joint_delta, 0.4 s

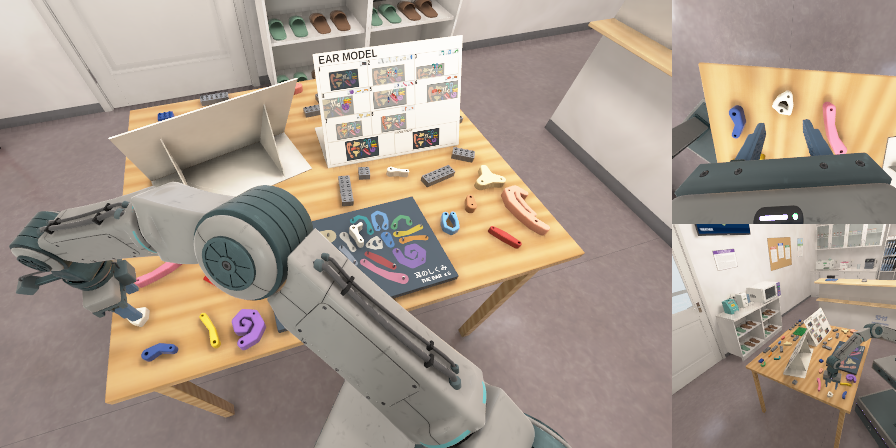R joints -78 60 32 62 -30 67 -35, 27 661 75, 0 -1 -100, 60 80 -1, 53. Torso joints 427. Base. Head 27 54. Camera -12 184 698, 52 27 -81, 46 -89 0

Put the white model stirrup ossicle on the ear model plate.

R475536493461490494498500 B500500500
